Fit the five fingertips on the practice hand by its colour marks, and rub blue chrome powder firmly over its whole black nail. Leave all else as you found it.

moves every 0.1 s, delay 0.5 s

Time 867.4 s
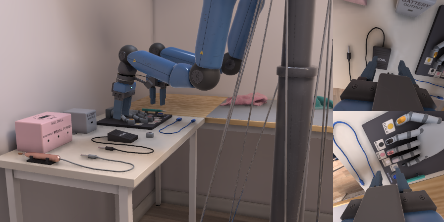C512 R487576645500600501406500535040e565529631 L453576581487599505534499594060e528531537

R495503444500454500500 L499500489
R495505445499455500500
R495511452499459500500 L500500499
R497516461499466500500
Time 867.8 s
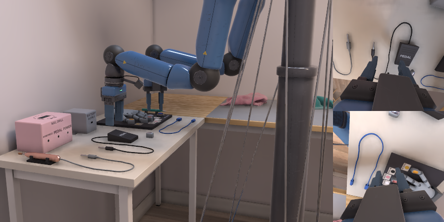C512 R485578620500600500406500465040e564529625 L451576561498600501534499594060e526531534

R498516474499478500500
R498514485500490500500
R499508494500497500500
R500502499499499500500
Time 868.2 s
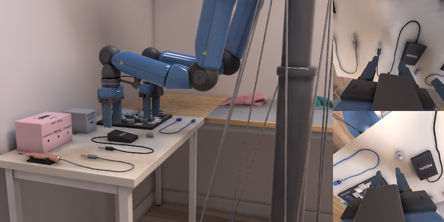C512 R482581596500600501450501413040e559527619 L450576558500600500534500594060e525531534

hold
hold
hold
R499507500500500500488
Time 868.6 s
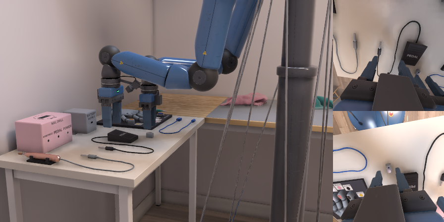C512 R481587588500600501470501405040e556526616 L450576558500600500534500594060e525531534

R497514501500499500500
R498515501
R499514500
R500510500
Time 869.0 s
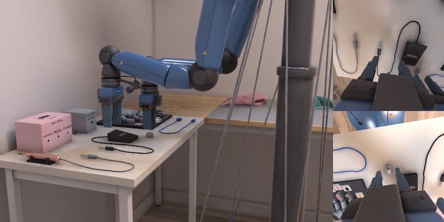C512 R481587588500600500470500405040e556526616 L450576558500600500534500594060e525531534

R501505500
R500502500
hold
hold
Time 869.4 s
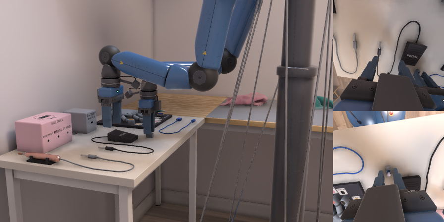C512 R480593589500600500471500404028e555526616 L450576558500600500534500594060e525531534

R501500500500500500472
hold
hold
hold
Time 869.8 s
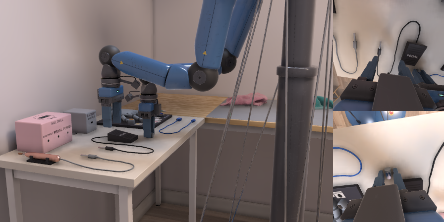C512 R480595589500600500471500404028e555526615 L450576558500600500534500594060e525531534

hold
hold
hold
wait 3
R500489500
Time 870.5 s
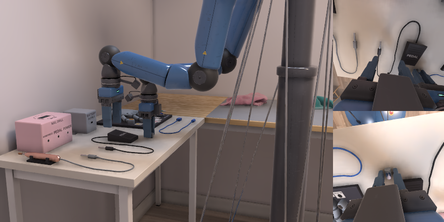C512 R481595589500600500471500404021e555526616 L450576558500600500534500594060e525531534

R500478501500502500500
R500472505500516500500
R500470511500531500500
R500476521500539500500
R499484529500542500500
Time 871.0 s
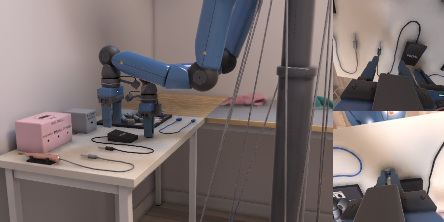C512 R481594589500600500471500404015e555526616 L450576558500600500534500594060e525531534

R499492534500543500500
R499498536501544499500
R499500537501544499500
R499500537500543500500
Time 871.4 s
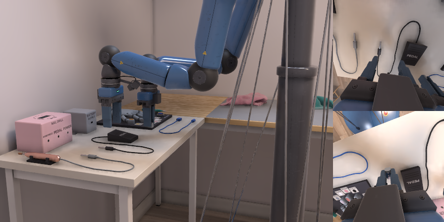C512 R480582592499600500442499418015e557527618 L450576558500600500534500594060e525531534

R500500536500544500500
R500500536500544500500
R499500537501543500500
R499500537501543500500
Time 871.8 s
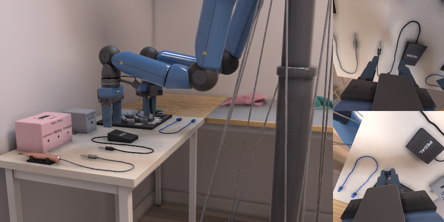C512 R480579607500600500404500472015e559528622 L450576558500600500534500594060e525531534

R499499536500544500500
R499499536500544500500
R499500536500543500500
R499500536501543500500
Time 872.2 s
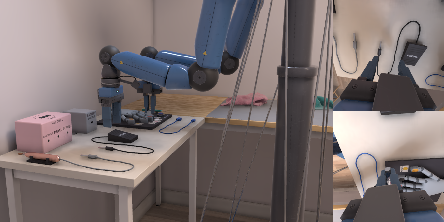C512 R480579624500600500408500539015e560528627 L450576558500600500534500594060e525531534

R499500537501544500500
R499503536500543500500
R500510530500536500500
R499515523500526500500
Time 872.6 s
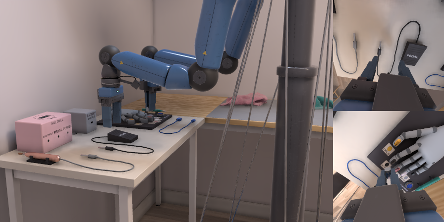C512 R480579640500600500452500588015e559528631 L450576558500600500534500594060e525531534

R499518513501514500500
R500516504501505501500
R501509500
R501503500
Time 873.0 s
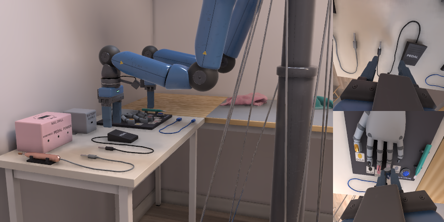C512 R480579655500600500509500600015e557527634 L450576558500600500534500594060e525531534

hold
hold
hold
R497502501500500499500
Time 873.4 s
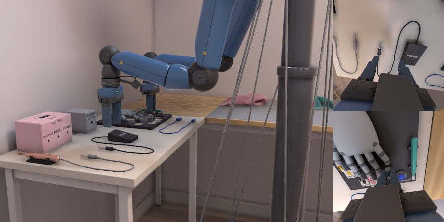C512 R480587661500600500534500594015e557526636 L450576558500600500534500594060e525531534

R494505502
R495505501
R498503499
R502502499
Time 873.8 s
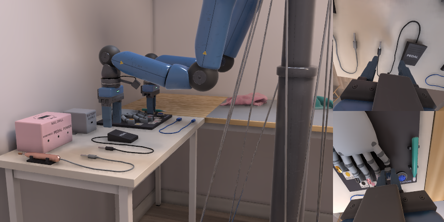C512 R480588661499600500534500594015e557526636 L450576558500600500534500594060e525531534

R503502500
R502503501499500500500
R501503502
R501504501
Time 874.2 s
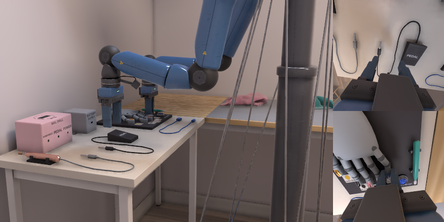C512 R478590662500600501534499594015e554525637 L450576558500600500534500594060e525531534

R500504500
R500503499
R501502499
L500499500
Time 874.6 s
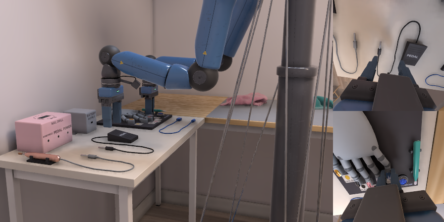C512 R478590662499600500534500594015e554526637 L450576558500600500533500594060e525531534

R501501500
hold
hold
R501501500500500500510
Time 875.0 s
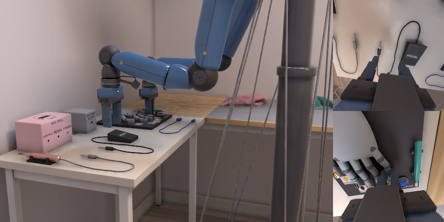C512 R478592662500600500534500594015e554525637 L450576558500600500534500594060e525531534

R501501500500500500507
hold
hold
hold
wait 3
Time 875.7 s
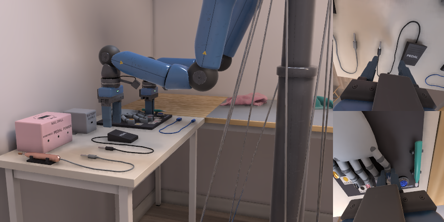C512 R479592662500600500534500594021e554525637 L450576558500600500534500594060e525531534

R500489500
R500478502500500500510
R502470512
R506469523
R508484532
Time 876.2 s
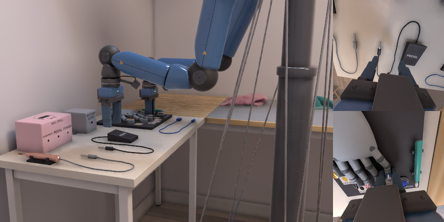C512 R479592662500600500534500594022e554525637 L450576558500600500534500594060e525531534

R508503536
R507511528
R504510517
R501505508
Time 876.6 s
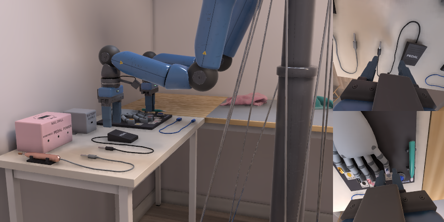C512 R479582666500600500534500594025e555525639 L450576558500600500534500594060e525531534

hold
hold
R501500499
hold
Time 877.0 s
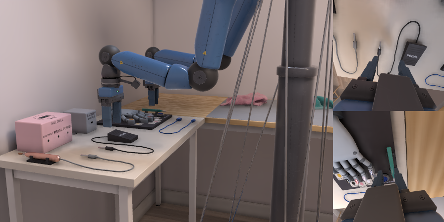C512 R483582679500600500534500594032e554525643 L450576558500600500534500594060e525531534

hold
R496506501
R493512502500501500500
R495515502
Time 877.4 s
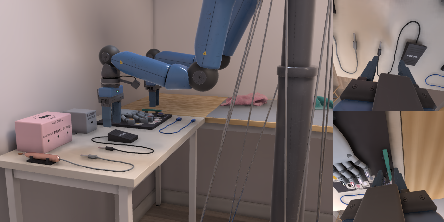C512 R483583680500600500534500594032e554524643 L450576558500600500534500594060e525531534

R498514501
R499509501
R500505500
hold
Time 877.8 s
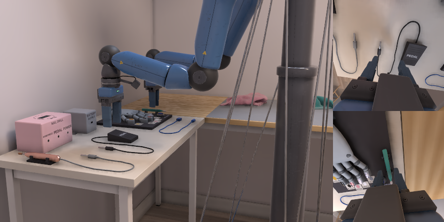C512 R482585680500600500534500594032e553524644 L450576558500600500534500594060e525531534

hold
R500500500500500500468
hold
hold
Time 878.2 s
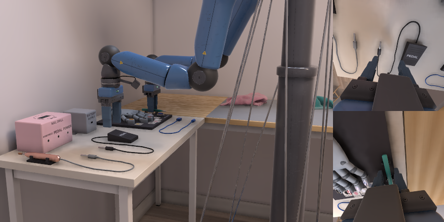C512 R481590681500600500535500594032e552523644 L450576558500600500534500594060e525531534

hold
hold
hold
hold
hold
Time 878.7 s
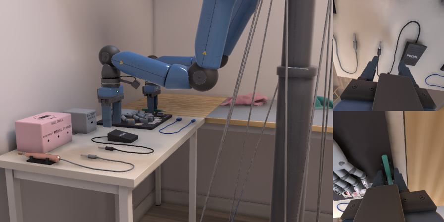C512 R481591680500600500535500594030e552523644 L450576558500600500534500594060e525531534

R500494500
R499488499500500501500
R497481497503500510500
R495474493507500519500
R495475488509500524500
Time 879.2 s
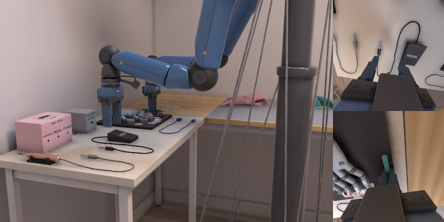C512 R481591680500600500535500594010e552523644 L450576558500600500534500594060e525531534

R494481485509500527500
R495488485510499528500
R497494487509499526500
R499501492506500520500
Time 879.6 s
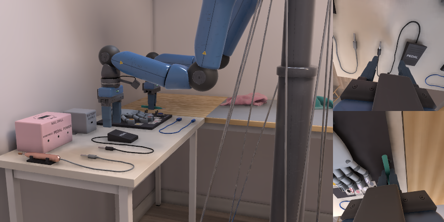C512 R480585680490599503535500594010e560527640 L450576558500600500534500594060e525531534

R501505497504500512500
R501507499502500505500
R500507500
R500506500
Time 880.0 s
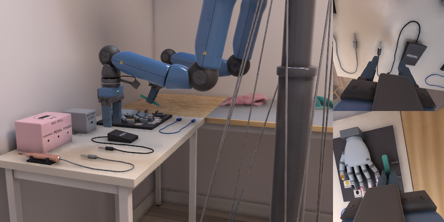C512 R478577674453586518534500594010e580532629 L450576558500600500534500594060e525531534

R501505500
hold
hold
R500500500
